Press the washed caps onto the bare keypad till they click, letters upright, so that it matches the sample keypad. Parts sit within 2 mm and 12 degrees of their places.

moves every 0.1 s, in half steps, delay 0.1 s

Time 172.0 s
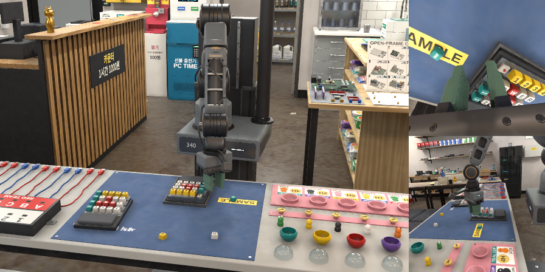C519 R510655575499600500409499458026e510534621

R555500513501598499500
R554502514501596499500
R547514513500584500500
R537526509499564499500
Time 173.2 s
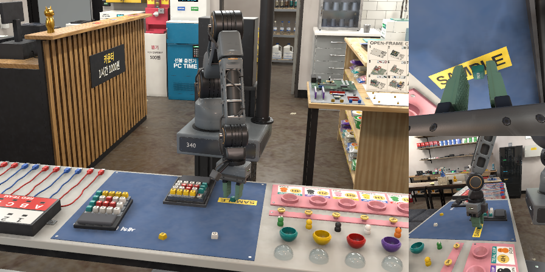C519 R523665577500600500409499541026e519539616

R500516500
R500512500500500500487
R500506500
hold
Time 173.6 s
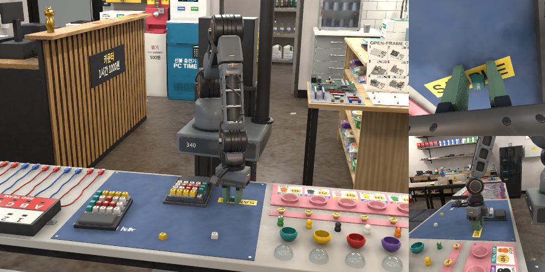C519 R523668577500600500408500540026e519542613

hold
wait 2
R500500500
R500470500
R497438500500496500500
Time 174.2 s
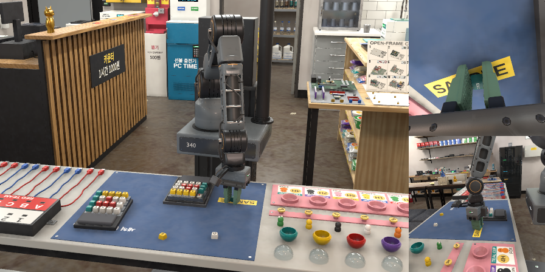C519 R523668577500600500408500540017e519542613

R489432500500474500500
R477450497500448500500
R466474494500426500500
R460490494500414500500
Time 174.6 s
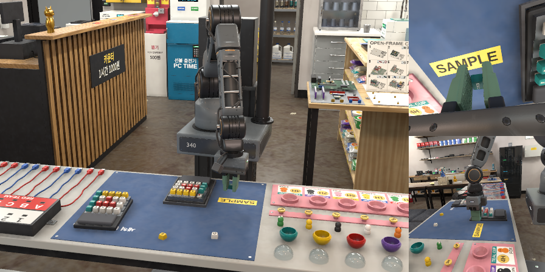C519 R521656577500600500403500522017e516534621

R458500494500408500500
R458502494500406500500
R458502494499406501500
R458500494500406503500
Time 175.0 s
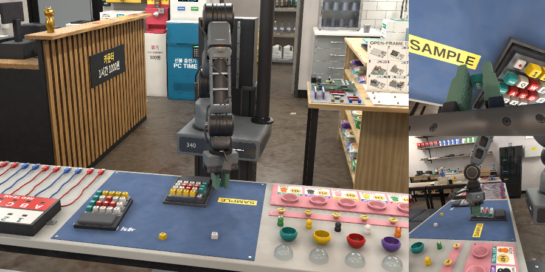C519 R512655576501600500408501460017e512534621

R458498494500406503500
R460496494500408500500
R466496494500420500500
R473494496500438500500
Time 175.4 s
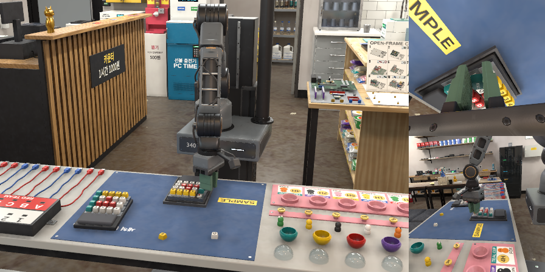C519 R503655575500600500453500412017e507534621

R484496499500464500500
hold
hold
hold
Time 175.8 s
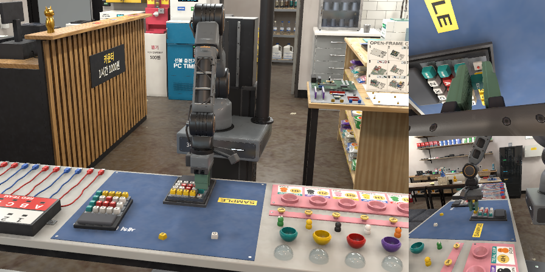C519 R500654574500600500481500402017e505534621

R500520500
R499536499
R499534499
R499520499
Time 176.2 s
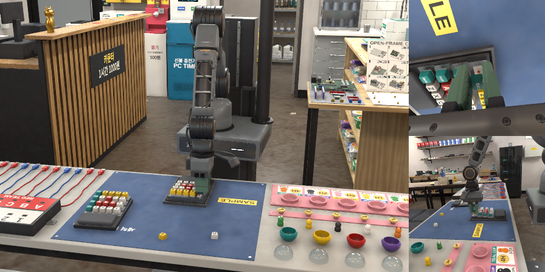C519 R500658574500600500481500402017e505536619

hold
R500504500
hold
hold
R500498500500500500510
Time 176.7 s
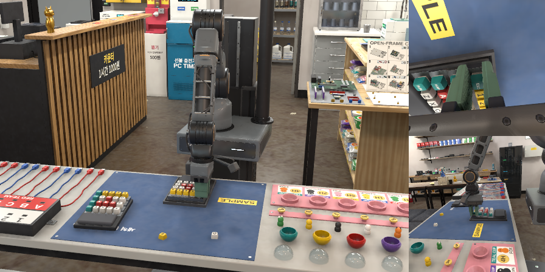C519 R500661574500600500481500402017e505538617

R500498500500500500503
hold
hold
hold
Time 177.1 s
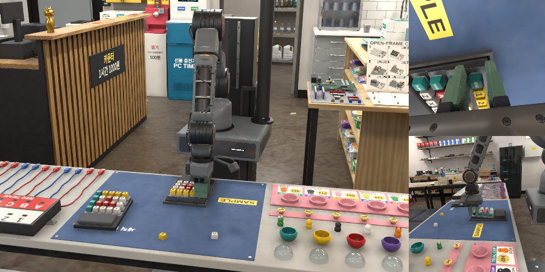C519 R499660573500600500481500402026e505538617

hold
hold
hold
hold
R500486500
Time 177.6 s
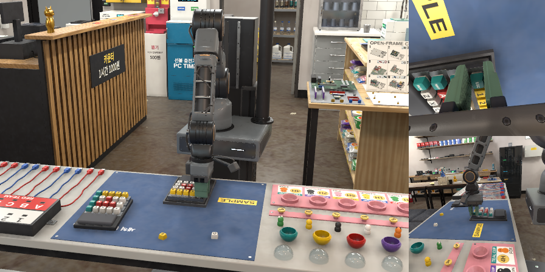C519 R500660574500600500481500402020e505538617

R500472497
R499478487
R494498477
R496522482
